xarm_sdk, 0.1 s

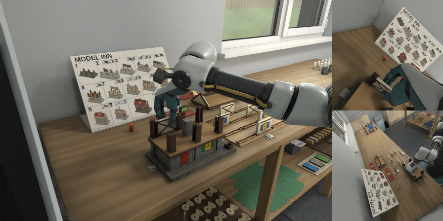R 569 -278 108, 1 0 -100, 90 -44 1, 19, tips 15 30 125, 23 64 125, 6 64 126, -10 39 65, -21 39 58. Base. Camera 304 256 400, 41 -82 -40, -90 -44 -2
arm.set_servo_cartesian([569.3, -278.0, 108.1, 179.7, -0.2, 63.9])
arm.set_gripper_position(170)
arm.move_thumb(14.7, 29.9, 124.9)
arm.move_index(23.2, 64.1, 125.4)
arm.move_middle(6.1, 64.1, 125.5)
arm.move_ring(-9.8, 39.0, 64.9)
arm.move_little(-21.2, 39.1, 58.4)
base.move(0.0, 0.0, 0.0)

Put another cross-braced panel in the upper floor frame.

arm.set_servo_cartesian([567.8, -282.7, 137.2, 179.6, -0.2, 63.9])
arm.set_gripper_position(169)
arm.move_thumb(14.7, 29.5, 125.0)
arm.move_middle(6.0, 64.5, 125.1)
arm.move_ring(-9.8, 40.0, 65.2)
arm.move_little(-20.6, 38.9, 59.7)
base.move(-0.1, 0.1, 0.0)
